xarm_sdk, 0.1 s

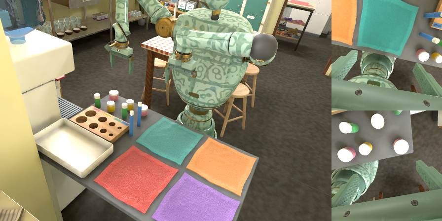R 271 -390 219, 0 0 -100, 0 -100 0, 110. L 348 -13 296, 0 0 -100, 0 -100 0, 110. Base. Camera 1212 352 816, -73 -35 -58, -50 86 11
right.set_servo_cartesian([270.6, -390.2, 219.4, 179.9, 0.0, 0.1])
right.set_gripper_position(850)
left.set_servo_cartesian([348.4, -13.3, 296.4, -180.0, 0.1, 0.0])
left.set_gripper_position(850)
base.move(0.0, 0.0, 0.0)

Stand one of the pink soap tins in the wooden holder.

right.set_servo_cartesian([270.8, -395.5, 211.9, 179.9, 0.0, 0.1])
right.set_gripper_position(804)
left.set_servo_cartesian([348.2, -13.6, 296.5, -180.0, 0.0, 0.0])
